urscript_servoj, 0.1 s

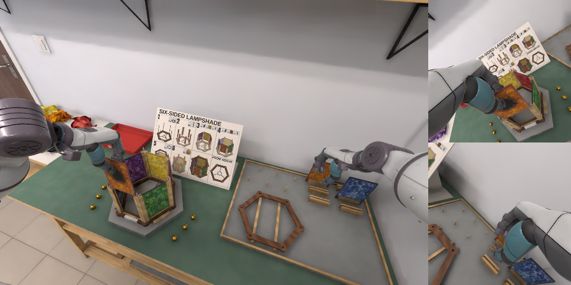R joints 62 79 -76 80 98 -28 -13, 661 -660 188, 10 3 -99, 99 12 10, 35, tips 21 30 153, 33 85 154, 10 86 155. L joints 36 30 -43 139 17 -102 47, 482 39 298, 8 -2 -100, -98 20 -9, 0, tips 21 -48 154, 34 -66 155, 9 -68 154. Torso joints 567. Base. Camera 105 -287 723, 78 7 -62, 12 -99 5
servoj([1.0893, 1.3716, -1.3206, 1.3939, 1.7059, -0.4803, -0.2355]) # right
rq_move(180) # right
set_thumb([0.021, 0.030, 0.153]) # right
set_index([0.033, 0.085, 0.154]) # right
set_middle([0.010, 0.086, 0.155]) # right
servoj([0.6240, 0.5275, -0.7555, 2.4336, 0.3049, -1.7816, 0.8165]) # left
rq_move(255) # left
set_thumb([0.021, -0.048, 0.154]) # left
set_index([0.034, -0.066, 0.155]) # left
set_middle([0.009, -0.068, 0.154]) # left
set_torso([0.567])
set_base([0.000, 0.000, 0.0000])

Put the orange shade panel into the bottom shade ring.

servoj([1.1636, 1.2915, -1.3461, 1.2758, 1.5306, -0.5002, -0.0011]) # right
set_index([0.034, 0.085, 0.155]) # right
servoj([0.6805, 0.5011, -0.7286, 2.4512, 0.3577, -1.8603, 0.8144]) # left
set_thumb([0.023, -0.067, 0.147]) # left
set_index([0.032, -0.057, 0.152]) # left
set_middle([0.008, -0.061, 0.151]) # left
set_base([0.000, 0.000, 0.0001])
